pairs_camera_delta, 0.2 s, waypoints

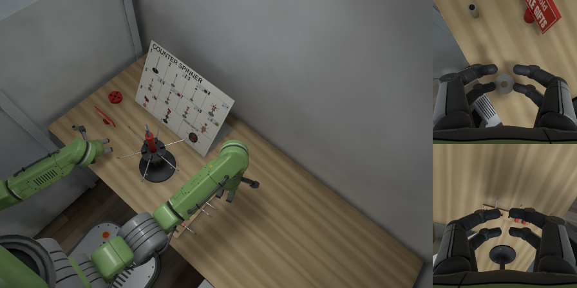R 45 151 986, -1 46 89, -39 82 -43, 11, tips 18 -14 131, 18 14 131, -18 14 130, -18 -14 130. L -480 19 1128, -23 -3 97, 94 -27 21, 23, tips 18 20 131, 18 -19 130, -18 -24 133, -18 23 132. Base. Camera 1938, 8 -42 -90

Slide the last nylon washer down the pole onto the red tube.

R: position x=+1 y=+0 z=+1 grip=-1 index index_x=+0 index_y=+0 index_z=-1 middle middle_x=+0 middle_y=+0 middle_z=+0 ring ring_x=+0 ring_y=+0 ring_z=+0 | L: position x=+2 y=-2 z=-4 rotation rx=+0.0 ry=-0.2 rz=+0.0 grip=-1 thumb thumb_x=+0 thumb_y=+0 thumb_z=+0 index index_x=+0 index_y=+0 index_z=+1 middle middle_x=+0 middle_y=+13 middle_z=-6 ring ring_x=+0 ring_y=-10 ring_z=-5 | base forward=+0 left=+0 turn_left=+0.0
